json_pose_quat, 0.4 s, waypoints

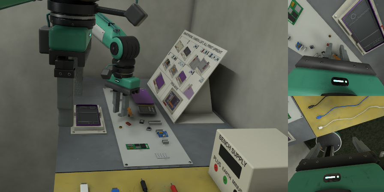R 437 -245 262, 0 0 -100, 0 -100 0, 110. L 532 231 46, 0 -1 -100, -71 70 0, 26. Base. Camera 496 -703 451, 11 93 -35, 99 -8 10
{"right": {"position": [0.437, -0.245, 0.262], "rotation": [0.000, -1.000, 0.000, 0.001], "gripper": 0.110}, "left": {"position": [0.532, 0.231, 0.046], "rotation": [0.002, 0.385, -0.923, 0.003], "gripper": 0.026}, "base": [0.000, 0.000, 0.000]}

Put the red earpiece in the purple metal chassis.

{"right": {"rotation": [0.001, -1.000, 0.000, 0.001]}, "left": {"position": [0.561, 0.226, 0.037], "rotation": [0.001, 0.274, -0.962, 0.003]}}
